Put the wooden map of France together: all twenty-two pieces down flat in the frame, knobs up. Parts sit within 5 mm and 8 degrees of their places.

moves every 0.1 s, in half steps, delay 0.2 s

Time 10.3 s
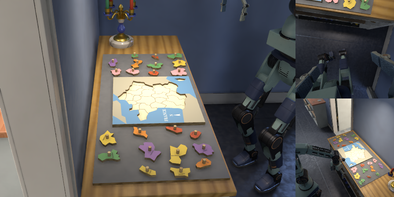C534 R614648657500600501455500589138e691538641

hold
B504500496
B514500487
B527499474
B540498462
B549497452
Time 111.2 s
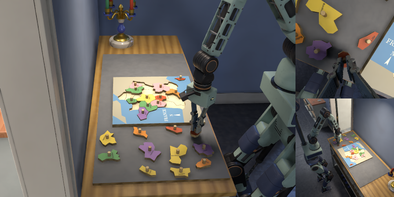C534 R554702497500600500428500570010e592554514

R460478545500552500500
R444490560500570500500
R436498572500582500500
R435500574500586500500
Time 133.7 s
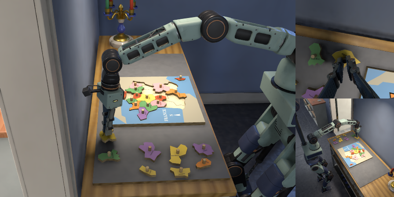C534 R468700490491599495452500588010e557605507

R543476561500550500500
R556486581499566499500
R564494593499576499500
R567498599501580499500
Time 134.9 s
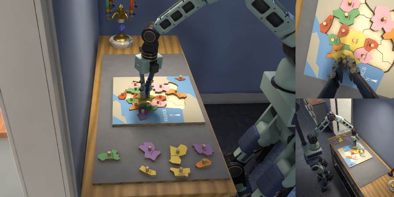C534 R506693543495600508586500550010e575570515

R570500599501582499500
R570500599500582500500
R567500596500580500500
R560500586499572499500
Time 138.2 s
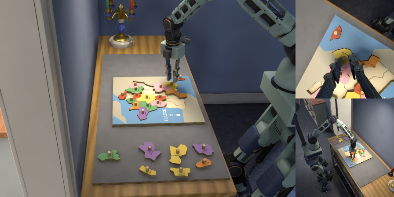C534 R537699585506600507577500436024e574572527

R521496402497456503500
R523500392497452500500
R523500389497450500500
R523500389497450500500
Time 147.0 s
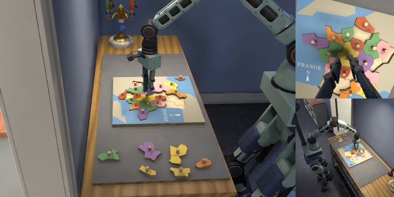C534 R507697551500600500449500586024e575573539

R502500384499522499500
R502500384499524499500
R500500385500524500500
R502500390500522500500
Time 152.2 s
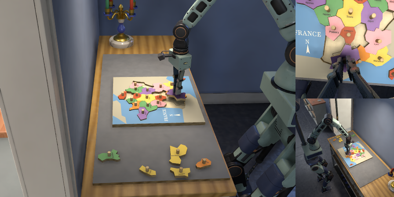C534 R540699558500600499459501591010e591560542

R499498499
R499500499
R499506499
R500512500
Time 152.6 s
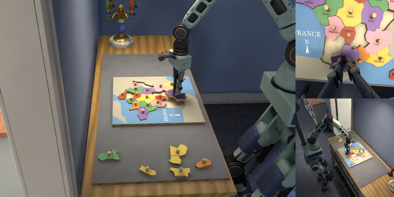C534 R540699558500600500459500591010e590560542

R500514500
R500514500
R500516500503500500500
R500516500
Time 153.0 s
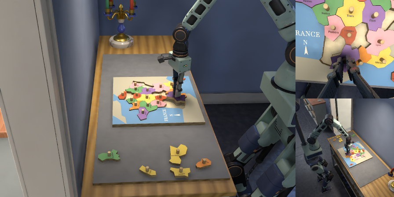C534 R540702558500600499459501591010e589561542

R500510500
hold
hold
R500500500
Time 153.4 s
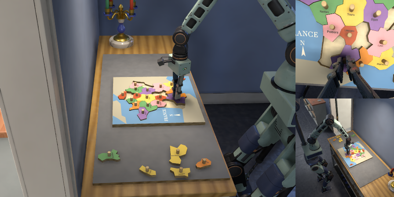C534 R540705558500600501459500591010e587563542

R500500500500500500514
hold
hold
hold
R500496500
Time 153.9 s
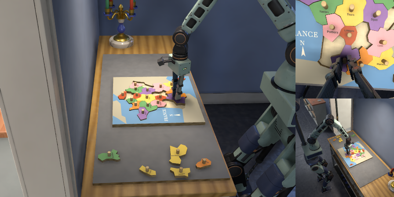C534 R540705558500600500459500591023e587563542

R500480500
R500464497
R500468489500502500500
R498480477500506500500
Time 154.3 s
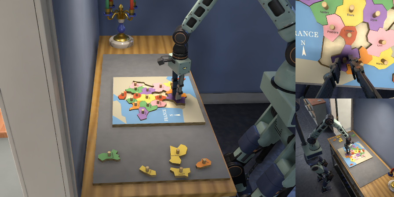C534 R540703558500600501459500591024e588562542

R496490455499514499500
R496492430499522499500
R494496405500528500500
R493498389500532500500
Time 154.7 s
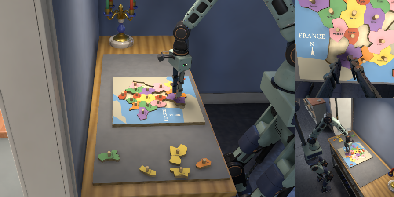C534 R539698553500600500464500593024e590558538

R493500387500534500500
R492500385500534500500
R493500384500536500500
R492500382499536501500
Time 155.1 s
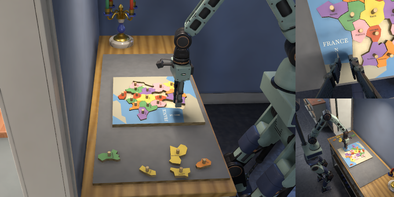C534 R538697530500600500487500599024e589557524

R493500387499534501500
R493500387500534500500
R492500385500534500500
R493500384497534500500
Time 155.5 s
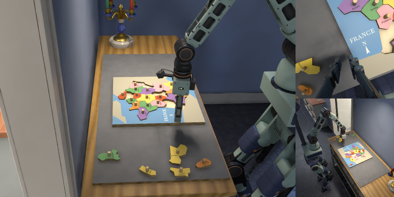C534 R536697505500600500514500599024e589557508

R496500398497532500500
R495500415499526501500
R495508436499518501500
R498514456500512500500
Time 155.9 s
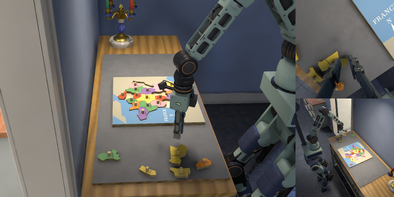C534 R535697480501600500538500592024e589560494

R499516479500508500500
R499516493
R499510501
R499504501
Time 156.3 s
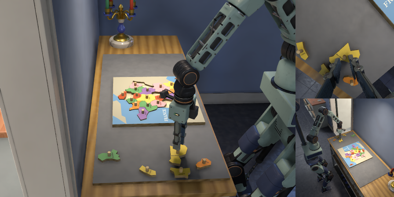C534 R534700470500600500548499588024e589563487

hold
hold
R500514500
R500528500
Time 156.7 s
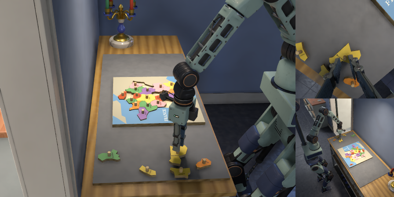C534 R534701470500600500548500588024e588564486

R500528500
R500520500500500500475
R501512499
hold
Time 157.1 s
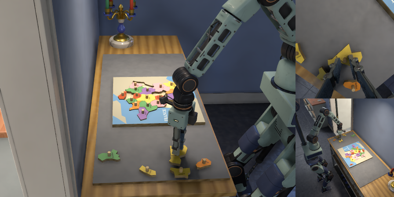C534 R534706470500600500548500588024e586566486

hold
hold
hold
R500496500
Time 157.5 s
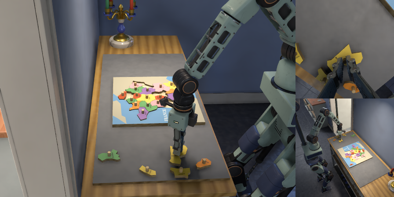C534 R534707470500600500548500588010e585567485

R500476500
R500456503
R500448511500494500500
R500454524500486500500
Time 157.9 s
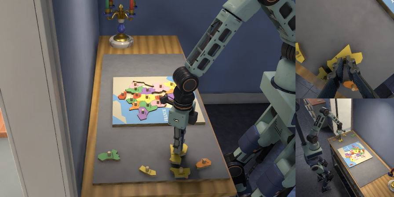C534 R534703470500600500548500588010e586566486

R500464547500474500500
R501478572500460500500
R500488598499444499500
R501496613500436497500
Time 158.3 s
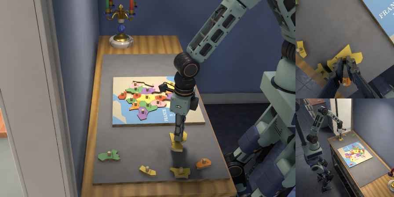C534 R534694477500600500534500594010e591560491

R501500619501434499500
R501500619500432500500
R502500618500432500500
R501502622501432501500
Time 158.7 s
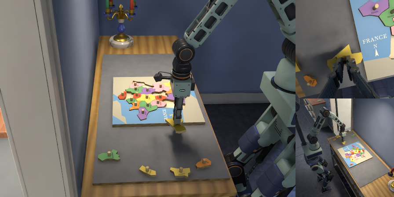C534 R535693502500600500487500599010e590556508

R502500620503432500500
R503500612501434499500
R502500602500440500500
R501502589500450500500
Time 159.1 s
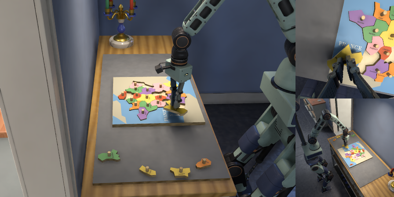C534 R535693528500600500440500580010e590556525

R500510565501462501500
R501520545501472501500
R500526524503486500500
R500526508501496499500
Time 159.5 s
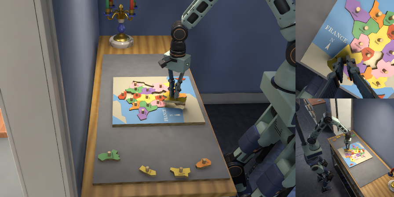C534 R535695545500600500416500555010e591558538

R500516500
R500506500
hold
hold
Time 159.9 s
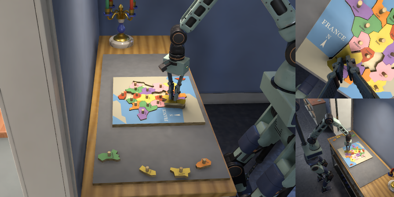C534 R535700547500600500414500552010e588561540

R499506499499500501500
R499512499
R500516500
R500516500
R500516500
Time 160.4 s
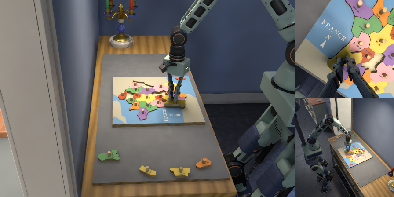C534 R535701547500600500414500552010e588561541

R500514500
R500510500
hold
hold
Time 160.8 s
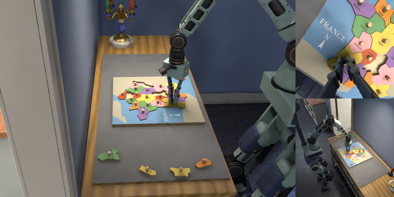C534 R535704547500600500414500552010e586563541

R500500500500500500514
hold
hold
hold
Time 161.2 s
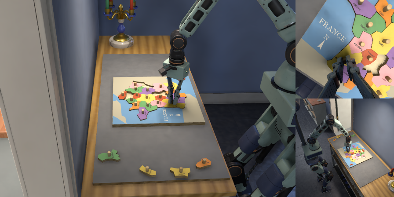C534 R535705547500600500414500552013e586564541

R500496500
R500480500
R500464497
R503466489500506500500
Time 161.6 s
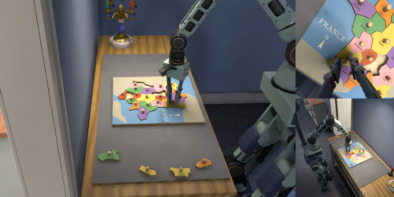C534 R535704547500600500414500552024e586563541

R507478478500516500500
R510488455500532500500
R517492430500548500500
R521496405500564500500
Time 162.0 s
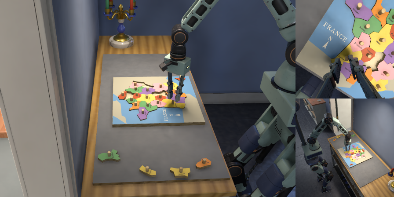C534 R536698544499600500417500556024e590559539

R526498389500576500500
R527500382500580500500
R527500385500578500500
R529500386499580499500
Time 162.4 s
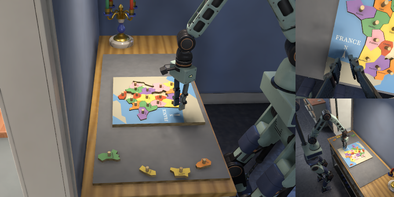C534 R540697525499600500451500587024e591555524

R527500382499582499500
R527500379499580499500
R527500385500578500500
R527498382500582500500
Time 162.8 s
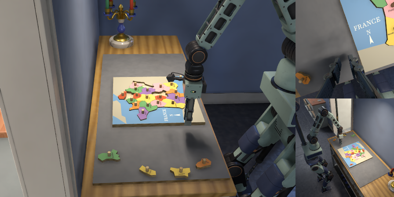C534 R547697499500600500510500599024e594554505

R529498384497580500500
R527500399497568500500
R522502412500560500500
R515508434500544500500
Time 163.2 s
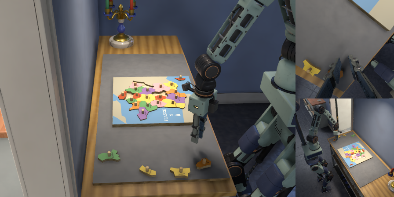C534 R553697474500600500564500576024e601555487

R512514457497530500500
R505518479497518500500
R500518492
R500512497
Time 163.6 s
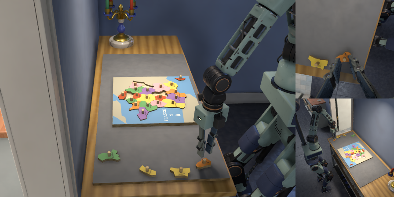C534 R556699459500600500587500549024e605558476

hold
hold
hold
R500512500
